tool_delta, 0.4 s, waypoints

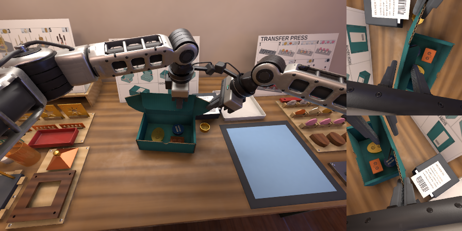R 133 356 369, -45 84 29, 26 -19 95, 2. L 23 341 378, 1 98 21, -6 21 -98, 32. Base. Head 3 48. Camera 1337, 0 74 67, 100 0 0

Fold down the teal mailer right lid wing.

R499500502500500501498 L499502470500500500536 E501500
